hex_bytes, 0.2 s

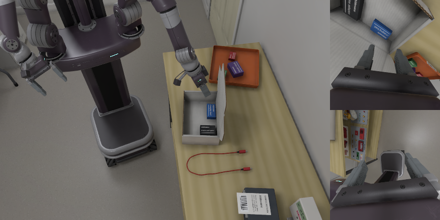R -501 859 725, 40 91 -14, -84 30 -45, 94. L 129 976 771, 39 92 -8, -27 20 94, 52. Base. Camera 1115, -4 83 56, 100 5 0

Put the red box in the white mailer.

7FC7FF7FE80080080000075BA247CA7EE7D667E729800800800
